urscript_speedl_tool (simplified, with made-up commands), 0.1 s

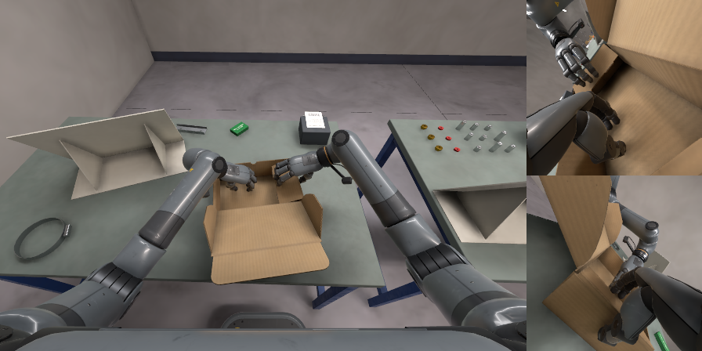R 92 588 437, -30 94 16, -94 -27 -18, 63, tips 17 7 124, 27 86 125, 6 87 125, -16 86 121. L -79 639 444, 0 98 22, -99 3 -12, 31, tips 16 -23 124, 26 -70 125, 6 -70 125, -15 -70 121. Base. Head 0 52. Camera 659, 0 79 62, 100 0 0

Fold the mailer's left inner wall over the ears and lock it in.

right: speedl(in_tool([-0.004, -0.010, 0.014, 0.13, -0.25, -0.05]), a=5)
right: rq_move(88)
right: set_thumb([0.000, 0.000, 0.000])
right: set_index([0.000, 0.000, 0.000])
right: set_middle([0.000, 0.000, 0.000])
right: set_ring([0.000, 0.000, 0.000])
left: speedl(in_tool([0.000, 0.000, 0.000, 0.00, 0.00, 0.00]), a=5)
left: rq_move(161)
left: set_thumb([0.000, 0.000, 0.000])
left: set_index([0.000, 0.000, 0.000])
left: set_middle([0.000, 0.000, 0.000])
left: set_ring([0.000, 0.000, 0.000])
set_base([0.000, 0.000, 0.00])
set_head([0.00, 0.00])
